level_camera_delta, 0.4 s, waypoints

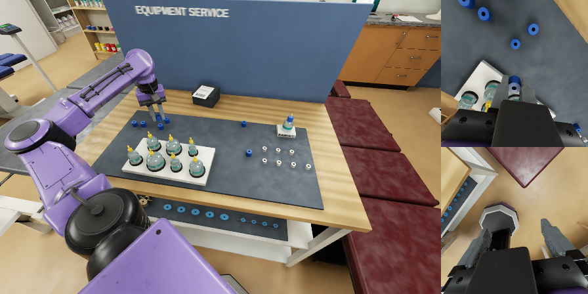R 456 358 -10, 0 100 0, 71 0 -71, 94. L -253 447 576, 0 100 1, 94 -1 33, 23. Base. Head 41 48. Camera 570, 0 74 67, 100 0 0

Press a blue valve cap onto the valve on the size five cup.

R500500500500500500500 L460463409499493500477 B500500500
